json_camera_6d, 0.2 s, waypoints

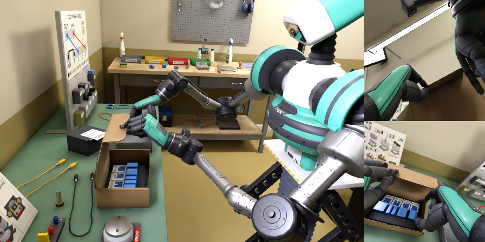R -148 32 947, -14 99 7, -99 -14 0, 30, tips 15 15 124, 15 77 125, 7 43 74, -10 40 66, -22 39 59. L -177 23 822, -97 14 18, 20 90 39, 0, tips 15 -41 123, 16 -52 126, 6 -45 62, -10 -43 56, -22 -41 51. Base. Camera 570, 6 -92 -38
{"right": {"position": [-0.148, 0.032, 0.947], "rotation": [-0.012, 0.064, -0.998, -0.989, -0.145, 0.002], "gripper": 0.030, "thumb": [0.015, 0.015, 0.124], "index": [0.015, 0.077, 0.125], "middle": [0.007, 0.043, 0.074], "ring": [-0.010, 0.040, 0.066], "little": [-0.022, 0.039, 0.059]}, "left": {"position": [-0.177, 0.023, 0.822], "rotation": [0.104, -0.415, 0.904, 0.204, 0.898, 0.389], "gripper": 0.000, "thumb": [0.015, -0.041, 0.123], "index": [0.016, -0.052, 0.126], "middle": [0.006, -0.045, 0.062], "ring": [-0.010, -0.043, 0.056], "little": [-0.022, -0.041, 0.051]}, "base": [0.000, 0.000, 0.000]}

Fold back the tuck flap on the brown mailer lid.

{"right": {"position": [-0.150, 0.031, 0.946], "rotation": [-0.009, 0.065, -0.998, -0.989, -0.145, 0.000], "gripper": 0.030, "thumb": [0.015, 0.015, 0.125], "index": [0.015, 0.078, 0.125], "middle": [0.007, 0.044, 0.073], "ring": [-0.010, 0.040, 0.065], "little": [-0.021, 0.039, 0.059]}, "left": {"position": [-0.179, 0.031, 0.827], "rotation": [0.101, -0.411, 0.906, 0.204, 0.900, 0.386], "gripper": 0.000, "thumb": [0.020, -0.071, 0.107], "index": [0.024, -0.016, 0.105], "middle": [0.006, -0.045, 0.063], "ring": [-0.010, -0.043, 0.056], "little": [-0.021, -0.041, 0.051]}, "base": [0.000, 0.000, 0.000]}
